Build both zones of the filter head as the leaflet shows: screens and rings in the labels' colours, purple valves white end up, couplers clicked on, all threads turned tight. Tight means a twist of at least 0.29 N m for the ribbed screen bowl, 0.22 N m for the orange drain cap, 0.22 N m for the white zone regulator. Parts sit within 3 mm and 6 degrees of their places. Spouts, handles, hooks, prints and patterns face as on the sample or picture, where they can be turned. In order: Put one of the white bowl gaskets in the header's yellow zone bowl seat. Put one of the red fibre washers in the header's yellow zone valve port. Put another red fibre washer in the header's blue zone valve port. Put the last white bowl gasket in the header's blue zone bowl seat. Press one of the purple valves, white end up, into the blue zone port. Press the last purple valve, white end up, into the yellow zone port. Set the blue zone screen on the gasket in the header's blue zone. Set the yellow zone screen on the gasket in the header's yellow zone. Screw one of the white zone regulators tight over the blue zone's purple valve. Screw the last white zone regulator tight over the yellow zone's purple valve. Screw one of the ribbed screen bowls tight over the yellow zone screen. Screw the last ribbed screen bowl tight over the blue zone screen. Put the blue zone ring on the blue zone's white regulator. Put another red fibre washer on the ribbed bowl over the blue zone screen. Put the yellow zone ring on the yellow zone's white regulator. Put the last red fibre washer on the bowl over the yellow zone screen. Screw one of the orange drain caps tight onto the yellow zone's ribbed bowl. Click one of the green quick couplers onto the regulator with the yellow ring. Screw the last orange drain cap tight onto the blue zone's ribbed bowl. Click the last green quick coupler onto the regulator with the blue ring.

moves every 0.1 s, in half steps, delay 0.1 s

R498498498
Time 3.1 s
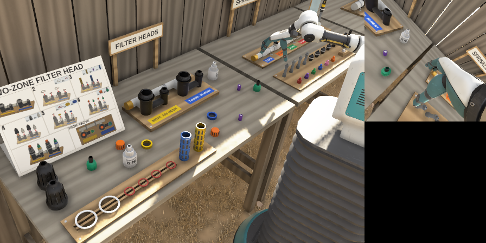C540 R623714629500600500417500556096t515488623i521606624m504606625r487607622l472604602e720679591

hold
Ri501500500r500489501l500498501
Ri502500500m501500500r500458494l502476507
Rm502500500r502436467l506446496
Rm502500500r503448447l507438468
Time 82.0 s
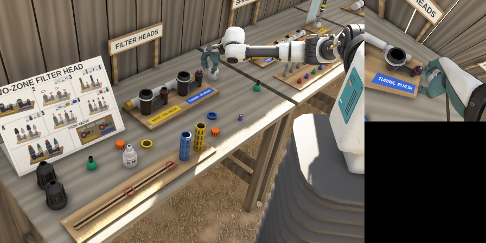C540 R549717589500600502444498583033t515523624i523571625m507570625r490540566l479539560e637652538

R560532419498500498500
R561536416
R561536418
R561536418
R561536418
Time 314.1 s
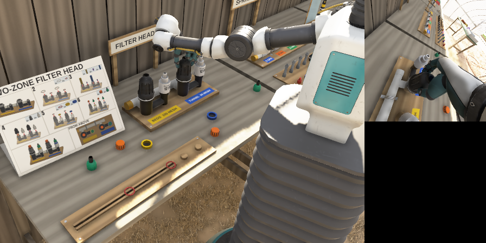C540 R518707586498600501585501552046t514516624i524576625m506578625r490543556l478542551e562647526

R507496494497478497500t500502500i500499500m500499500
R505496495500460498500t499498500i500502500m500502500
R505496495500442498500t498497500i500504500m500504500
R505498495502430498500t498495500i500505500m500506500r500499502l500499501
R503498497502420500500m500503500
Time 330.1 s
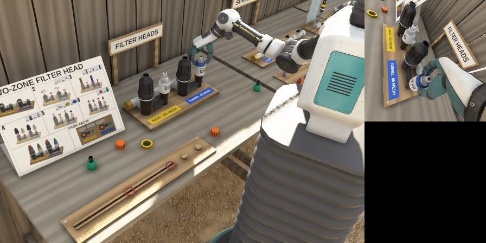C540 R536712602499600500400499490047t514515624i524577625m506578625r490542557l478541551e617672552

Rt501500500r500499504l500499503
R502492498t501502500i500499500m500499500r500500503l500501504
R503464495r500500502l501499504
R509434494500502500500r500500502l501499504
R531428481500520500500r500500502
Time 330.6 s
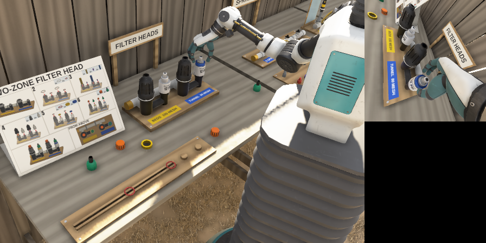C540 R536707602499600500400499490049t515515624i524578625m506579625r490540563l478539558e617671552

R558446464500538498500r500500502
R577482452500548500500r500500502
R585518448500552500500r500500502
R583546448500552500500
R575554450500552500500
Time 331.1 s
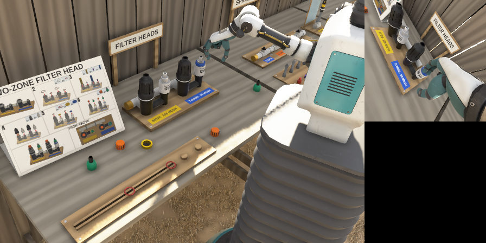C540 R554702592500600501404500528048t515515624i524578625m506579625r490540566l479539559e644671553

R571556451498552500500
R573560453498554500500
R574560455500552500500
R572558455500550498500
R563552461500546498500
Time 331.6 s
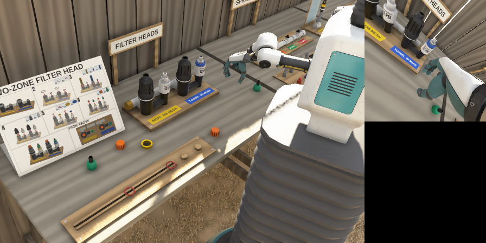C540 R574719580499600500428499569048t515515624i524578625m506579625r490540566l479539559e666674537

R547538471502536500500
R527522482500520498500
R507506494500506498500
hold
hold
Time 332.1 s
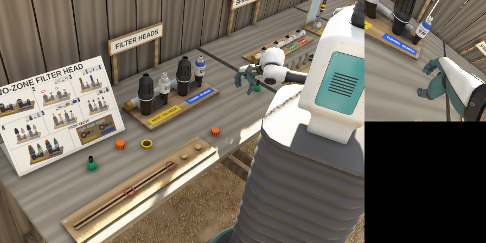C540 R583726575500600500445500583048t515515624i524578625m506579625r490540566l479539559e671679522

hold
hold
R496498499
R494498499
hold
hold
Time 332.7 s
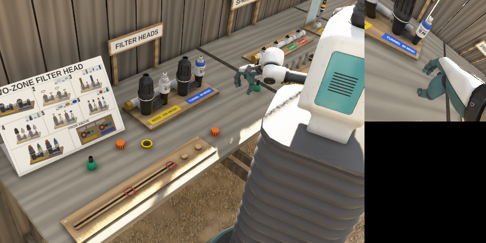C540 R583726575500600500445500583048t515515624i524578625m506579625r490540566l479539559e670680522

hold
B501502501
B502507503
B504515507
B506523510
B508532513
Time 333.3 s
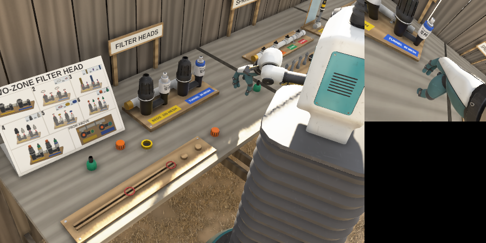C540 R580726573500600500444500583048t515515624i524578625m506579625r490540566l479539559e667680520

B509539516
B510545519
B512551521
B513557523
B514562525
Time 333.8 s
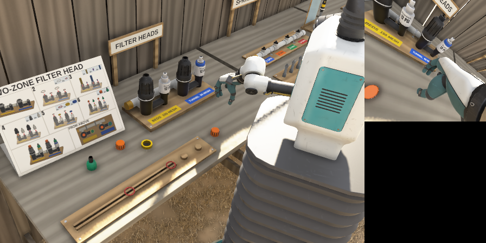C540 R558726553500600500439500579048t515515624i524578625m506579625r490540566l479539559e649680506

R495498497 B515564527
B516567528
B516568528
B516570529
B515569529
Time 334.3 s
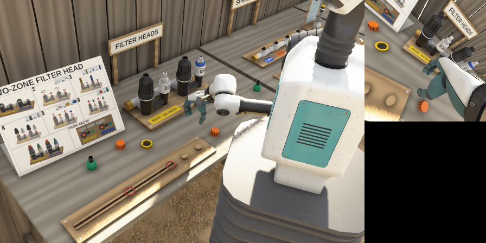C540 R526726519500600500431500572048t515515624i524578625m506579625r490540566l479539559e622680481

B515569528
B515567527
B515564526
B514559525
B512554523
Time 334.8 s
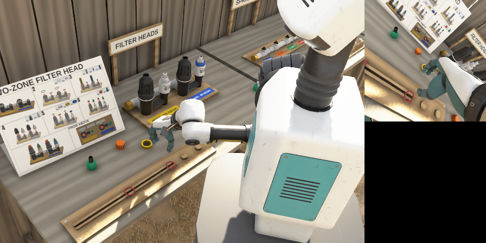C540 R495726475500600501423500564048t515515624i524578625m506579625r490540566l479539559e592680447

B511549520
B510543518
B509537515
B507529512
B505521509
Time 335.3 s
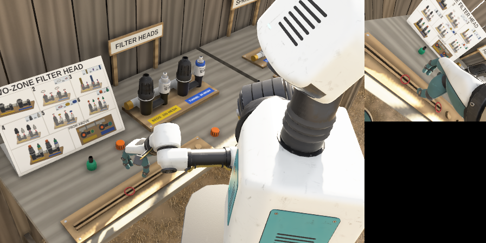C540 R480726450500600501419500559048t515515624i524578625m506579625r490540566l479539559e581679432

B503512505
B502506502
hold
hold
hold
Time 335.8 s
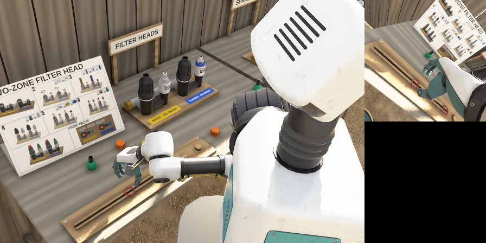C540 R476726443500600500418500558048t515515624i524578625m506579625r490540566l479539559e577679426

hold
hold
hold
hold
hold
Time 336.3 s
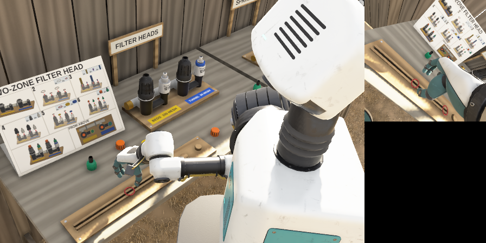C540 R476726443500600501418500558048t515515624i524578625m506579625r490540566l479539559e577680425

R498522500
R497548503500502500500
R495556503
R495546503
R496526501
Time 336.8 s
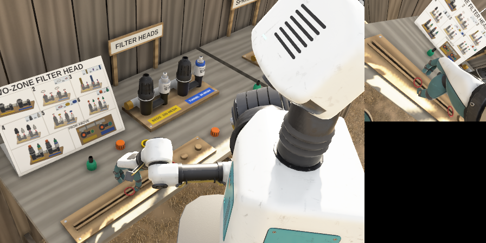C540 R476734444500600500419500558048t515515624i524578625m506579625r490540566l479539559e576683420

hold
hold
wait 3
R500498500
hold
R500498500
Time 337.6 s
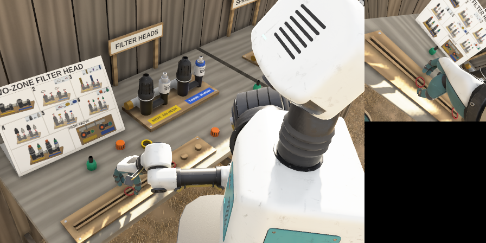C540 R475738444500600500419500558048t515515624i524578625m506579625r490540566l479539559e575683419

hold
hold
R500514498
R500528498t500505499i500498500m500498499r500500499
R500528498t500503500m500497500r500501500
